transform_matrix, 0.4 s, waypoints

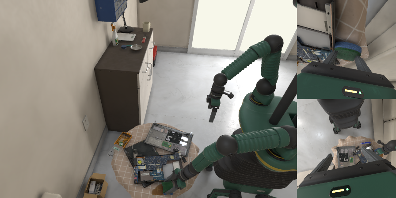R 380 -39 845, 0 0 -100, 0 100 0, 110. L 599 297 475, 55 14 -82, -25 97 0, 64. Base. Camera 618 888 1742, 13 -74 -66, -99 -17 0
right matrix: -1.000 0.000 -0.001 0.380 0.000 1.000 -0.002 -0.039 0.001 -0.002 -1.000 0.845; gripper: 0.110
left matrix: -0.794 -0.251 0.554 0.599 -0.206 0.968 0.144 0.297 -0.572 0.000 -0.820 0.475; gripper: 0.064
base: 0.000 0.000 0.000

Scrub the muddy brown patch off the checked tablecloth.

right matrix: -1.000 0.000 -0.002 0.380 0.000 1.000 -0.001 -0.039 0.002 -0.001 -1.000 0.844
left matrix: -0.794 -0.251 0.553 0.643 -0.206 0.968 0.143 0.317 -0.571 0.000 -0.821 0.475; gripper: 0.062
